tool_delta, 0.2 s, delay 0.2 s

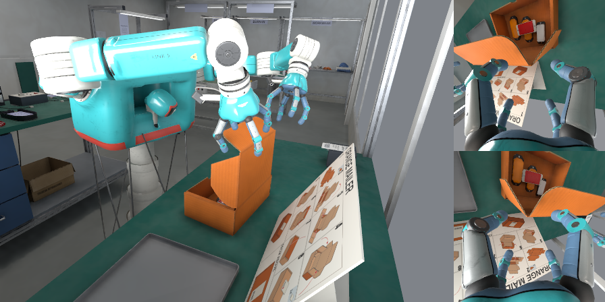R 51 193 566, 24 89 38, 86 -38 34, 90, tips 0 -52 123, 52 0 123, 0 52 123, -52 0 123. L 185 193 789, -24 89 -40, -11 38 92, 89, tips 0 52 123, 52 0 123, 0 -51 123, -52 0 123. Base. Camera 475, 2 37 93, 100 -5 0

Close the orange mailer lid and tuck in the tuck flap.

R507492526497502500501t500501500i500500499m500500500r499500500 L506508526504502499501t500500500i500500500m500500500r499500500
